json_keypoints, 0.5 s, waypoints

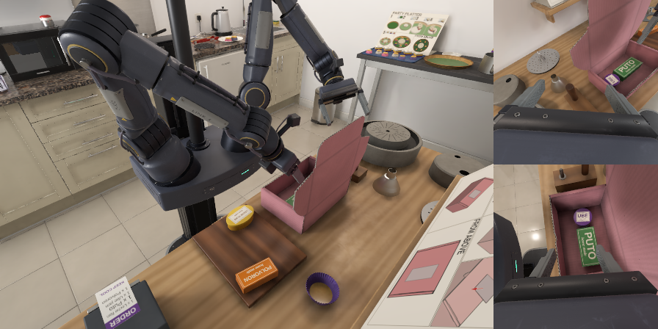R 369 67 127, 1 57 -82, 100 -3 -1, 72. L 355 343 198, 76 -38 -52, -57 -78 -26, 110. Base. Camera 748 -382 586, -63 50 -60, 63 77 -3
{"right": {"points": [368.2, -1.1, 226.4, 323.0, 68.3, 128.1, 415.2, 65.3, 126.9]}, "left": {"points": [263.4, 389.3, 260.2, 317.9, 292.5, 181.0, 391.9, 394.0, 214.5]}, "base": [0.0, 0.0, 0.000]}

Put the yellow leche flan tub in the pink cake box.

{"right": {"points": [339.7, -161.2, 206.8, 293.1, -106.6, 100.1, 385.4, -105.7, 100.2]}, "left": {"points": [263.2, 388.7, 260.5, 317.7, 292.0, 181.2, 391.6, 393.5, 214.7]}}
